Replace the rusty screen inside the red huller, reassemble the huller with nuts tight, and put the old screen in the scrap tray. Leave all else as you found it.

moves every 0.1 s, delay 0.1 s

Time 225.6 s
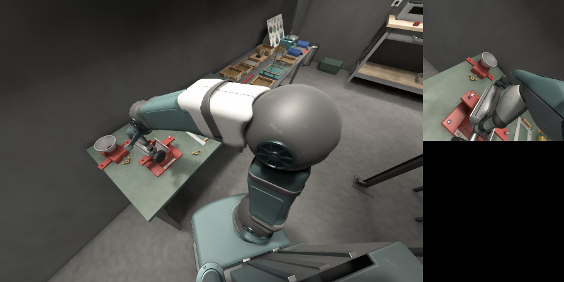C553 R428620341503600498418504557088t516497624i522600625m503600625e520532283

R510512523501505501500
R506507512
R503502505
R502499502500500500500
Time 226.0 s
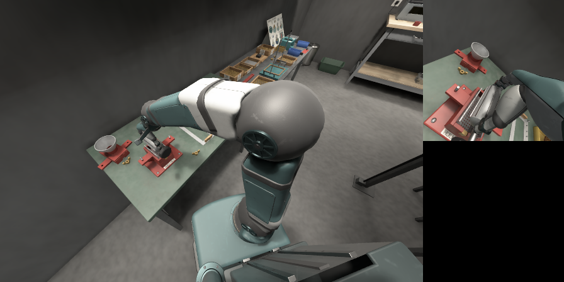C553 R431624349502600498422502562088t515497624i522600625m503600625e518532286

hold
hold
hold
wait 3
R502508500
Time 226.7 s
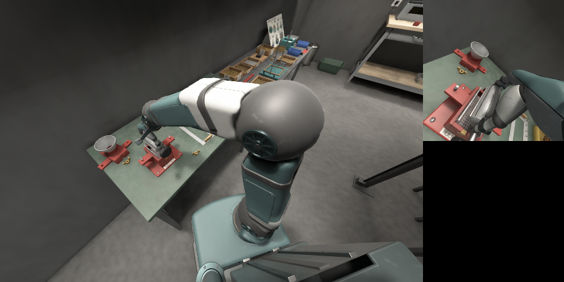C553 R432625350502600499422502562088t516497624i522600625m503600625e518532286

R502518500
R502523500
R501521501
R501517500500500500500
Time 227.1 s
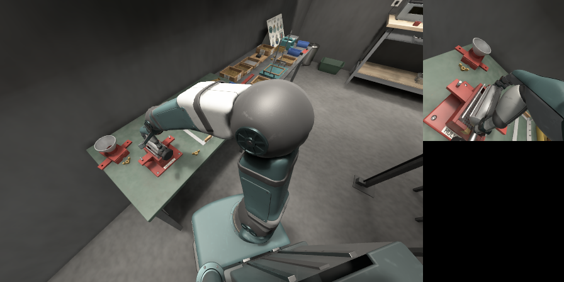C553 R432631350502600499422502562088t516497624i522600625m503600625e516533288

R501512500
R500505500
hold
hold
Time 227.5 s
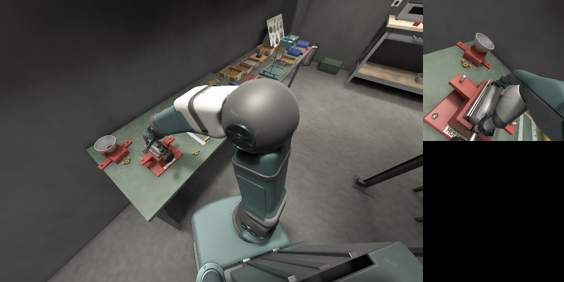C553 R432637350501600499422502562088t516497624i522600625m504600625e513534290

hold
R501500500t501546496i499469501m501483500
R501501501t500516502i499490502m500494501
Rt500499500i500501500m500501500
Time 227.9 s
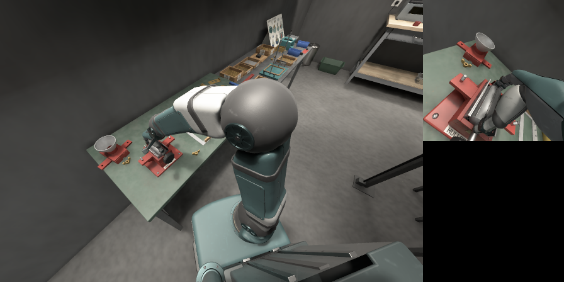C553 R432637350501600499422502562089t516496624i522600625m504600626e513534290

Rt500498500i500503500m500503500
Rt500496500i500506499m500504500
Rt499493499i499505499m500504500
Rt499493498
R500499500t499496499
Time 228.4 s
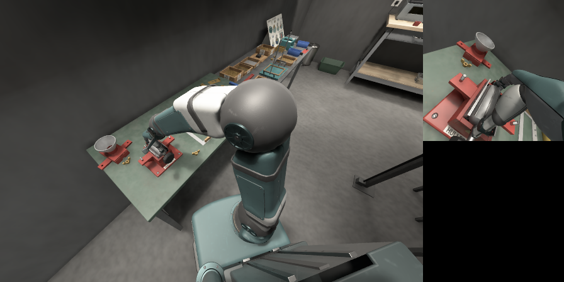C553 R432637350502600499422502562096t516491624i522605625m504605626e513534290

R500489500t500499500
R499479500
R492475502500499500500
R481477504500498500500
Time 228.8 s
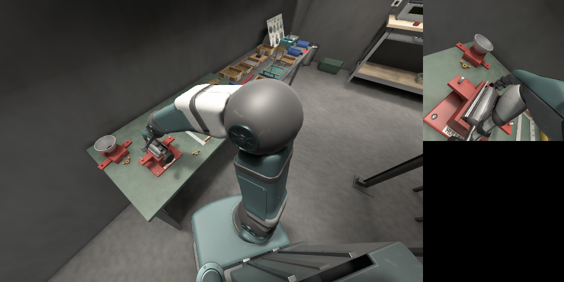C553 R432633350502600499422502562096t516487623i521606624m504606626e515533289

R467484507500497500500
R456489508500495500500
R450495508501495500500
R448499507501495501500
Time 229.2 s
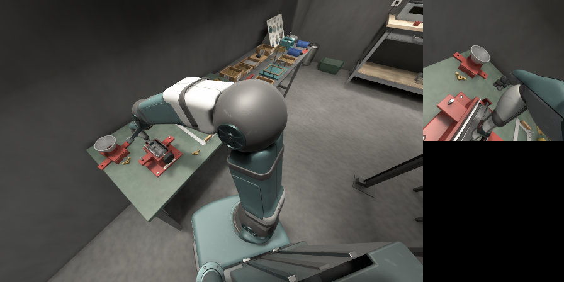C553 R419626353502600499419502559096t516487623i521606624m504606626e509536292

R447501505501495501500
R447502503501495501500
R447503501501495501500
R448503500501495501500
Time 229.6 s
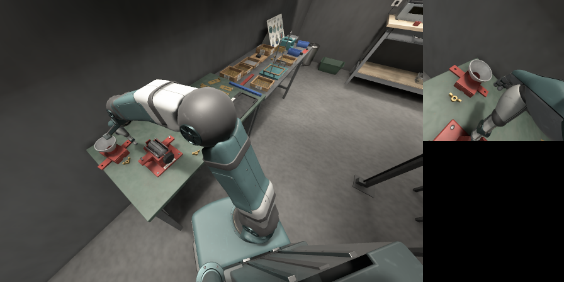C553 R398626355502600500415502552096t516487623i521606624m504606626e494543299

R449503499501495501500
R452502498501496501500
R462501497501497501500
R473500497501498501500
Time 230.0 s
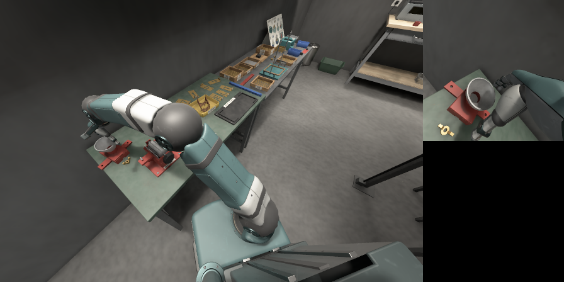C553 R377627355502600501411501546096t516487623i521606624m504606626e479555304

R486500498
R495500499500500501500
hold
hold
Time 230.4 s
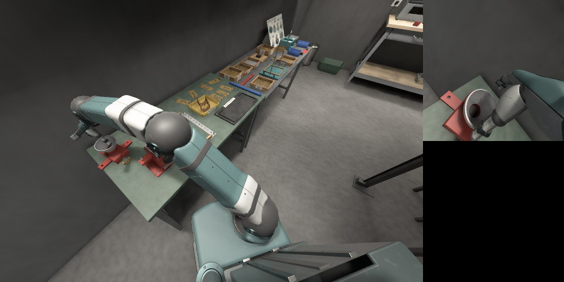C553 R369627355501600501410500544096t516487623i521606624m504606626e474560305

hold
hold
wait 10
R501510501
R502519501
